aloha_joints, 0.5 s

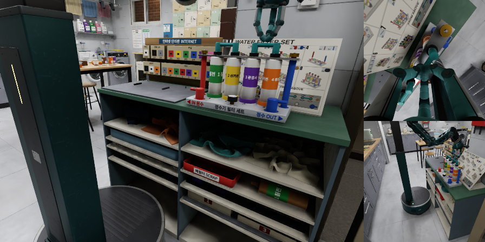R joints 62 51 68 35 -97 129, 403 -470 1021, 0 1 -100, -100 -1 0, 0, tips 0 -8 152, 7 4 153, -6 4 153. Torso joints 705. Base. Camera -370 -635 983, 79 51 -35, 55 -83 2
[1.079, 0.899, 1.186, 0.611, -1.689, 2.259, 0.00, 0.000, -0.008, 0.152, 0.007, 0.004, 0.153, -0.006, 0.004, 0.153, 0.705, 0.000, 0.000, 0.000]

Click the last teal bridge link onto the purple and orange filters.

[1.079, 0.910, 1.196, 0.612, -1.706, 2.270, 0.00, 0.000, -0.005, 0.151, 0.003, 0.001, 0.150, -0.002, 0.002, 0.150, 0.705, 0.000, 0.000, -0.001]
